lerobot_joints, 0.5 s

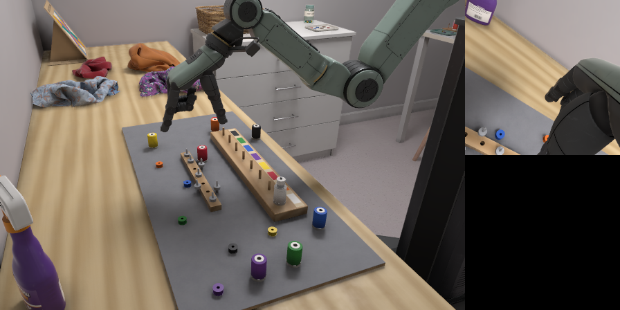R joints 6 28 101 3 -91 -4, 714 -30 164, 0 0 -100, 100 0 0, 81, tips 20 -13 147, 20 121 150, 8 53 90, -14 48 80. Torso joints 641. Camera 867 746 512, -26 -83 -48, -95 30 0
{"j1.pos": 5.6, "j2.pos": 27.6, "j3.pos": 100.7, "j4.pos": 3.3, "j5.pos": -91.4, "j6.pos": -4.4, "grip.pos": 70, "thumb_x.pos": 19.5, "thumb_y.pos": -13.0, "thumb_z.pos": 147.5, "index_x.pos": 20.0, "index_y.pos": 120.7, "index_z.pos": 149.8, "middle_x.pos": 7.7, "middle_y.pos": 52.7, "middle_z.pos": 89.9, "ring_x.pos": -13.7, "ring_y.pos": 48.3, "ring_z.pos": 80.1, "t1.pos": 640.8}

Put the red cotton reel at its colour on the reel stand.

{"j1.pos": 5.6, "j2.pos": 28.1, "j3.pos": 101.2, "j4.pos": 3.3, "j5.pos": -92.4, "j6.pos": -4.3, "grip.pos": 70, "thumb_x.pos": 19.3, "thumb_y.pos": -12.8, "thumb_z.pos": 147.6, "index_x.pos": 19.8, "index_y.pos": 125.1, "index_z.pos": 148.1, "middle_x.pos": 7.7, "middle_y.pos": 52.7, "middle_z.pos": 89.8, "ring_x.pos": -13.8, "ring_y.pos": 48.3, "ring_z.pos": 80.1, "t1.pos": 616.6}
